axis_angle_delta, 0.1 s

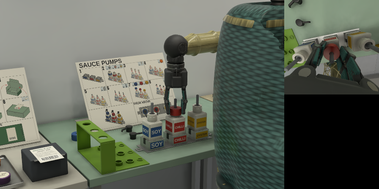R 536 -3 136, 0 0 -100, -47 -88 0, 43. Camera -858 918 660, 84 -47 -27, -49 -87 -1

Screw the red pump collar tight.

position: 0.0 0.1 -0.1; rotation: 0.00 0.00 -1.00 10.5; gripper: 3.9
